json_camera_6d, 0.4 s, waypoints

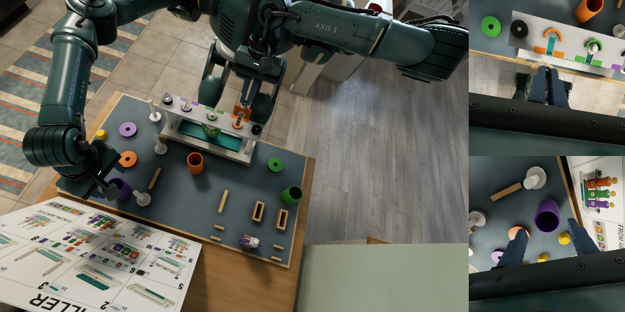R -306 63 522, -14 37 92, -44 80 -39, 62. L 32 -156 579, -24 67 71, -95 -32 -1, 6. Base. Camera 1416, 14 -39 -91
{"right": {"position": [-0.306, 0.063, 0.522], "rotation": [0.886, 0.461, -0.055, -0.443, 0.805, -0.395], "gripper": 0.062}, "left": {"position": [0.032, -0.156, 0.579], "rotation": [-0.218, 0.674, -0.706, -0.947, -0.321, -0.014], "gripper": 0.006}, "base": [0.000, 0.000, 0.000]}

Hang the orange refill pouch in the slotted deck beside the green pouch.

{"right": {"position": [-0.306, 0.063, 0.523], "rotation": [0.886, 0.461, -0.055, -0.443, 0.805, -0.394], "gripper": 0.062}, "left": {"position": [0.023, -0.135, 0.597], "rotation": [-0.218, 0.674, -0.706, -0.946, -0.323, -0.016], "gripper": 0.000}, "base": [0.000, 0.000, 0.000]}
